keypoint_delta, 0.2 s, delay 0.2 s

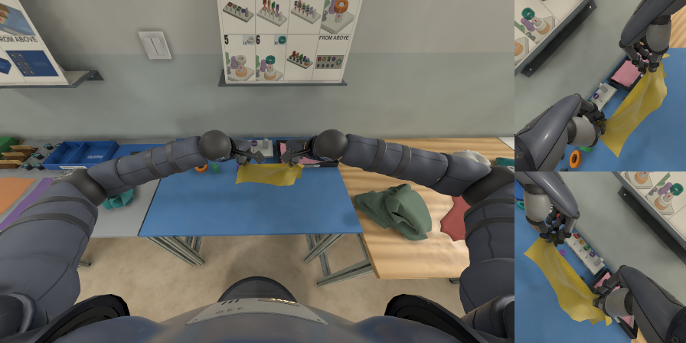R 120 466 403, -2 100 7, -33 -7 94, 0, tips 15 42 125, 22 55 127, 4 57 124, -12 48 122, -28 50 109. L -46 466 400, 2 100 6, -32 7 -94, 0, tips 15 -49 121, 23 -58 126, 4 -58 124, -12 -52 122, -28 -55 109. Base. Head 0 52. Camera 658, 0 79 62, 100 0 0

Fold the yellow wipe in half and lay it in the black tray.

R548498522500500505497497513t504533483i498477490m500494497l500500500 L548498519500500510500498510t503481490i497518493m500506497r500500500l500500500 B500500500 E500500
